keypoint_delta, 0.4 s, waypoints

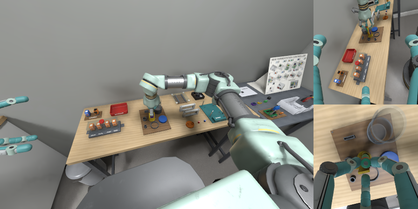R -28 475 451, 0 96 28, 86 14 -49, 27, tips 0 -17 146, 15 9 147, -26 15 147. L -372 257 167, 70 42 58, 67 -9 -74, 142, tips 0 82 147, 71 -41 147, -71 -41 147. Base. Camera 580, 0 70 72, 100 0 0

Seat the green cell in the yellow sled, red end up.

R501505499513502493487498508t500504498i496495498m500501500 L500500500501500500501500500 B500499500
